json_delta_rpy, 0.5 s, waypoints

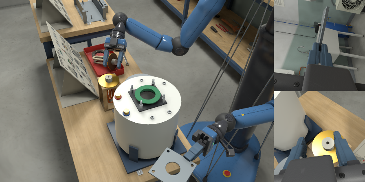R 545 -348 938, 56 61 -56, 72 -69 -3, 56. L 548 208 915, 98 21 0, 0 0 -100, 5. Base. Camera 955 526 1691, -38 -61 -69, -85 52 1

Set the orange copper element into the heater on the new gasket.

{"right": {"position": {"x": -7.2, "y": -32.3, "z": -19.4}, "rotation": {"roll": 1.4, "pitch": -4.3, "yaw": 4.3}}, "left": {"position": {"x": -0.1, "y": -0.1, "z": 2.0}, "rotation": {"roll": 0.1, "pitch": -0.6, "yaw": 0.0}, "grip": 0.00}}
